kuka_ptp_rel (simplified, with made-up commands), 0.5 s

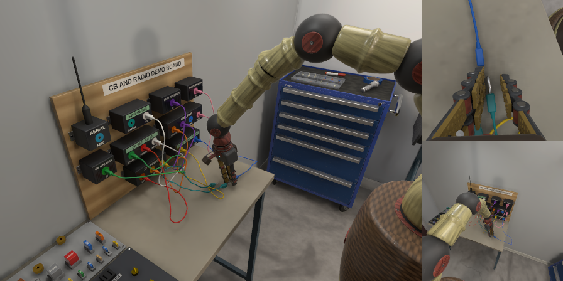R joints -7 39 33 73 -20 42 127, 655 10 31, -6 -25 -97, -97 25 0, 23. Torso joints 332. Camera 159 736 743, 55 -66 -52, -77 -64 1

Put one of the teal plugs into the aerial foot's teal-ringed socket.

PTP_REL {A1 0.59, A2 -2.64, A3 -0.55, A4 1.75, A5 5.64, A6 -0.69, A7 -5.19}
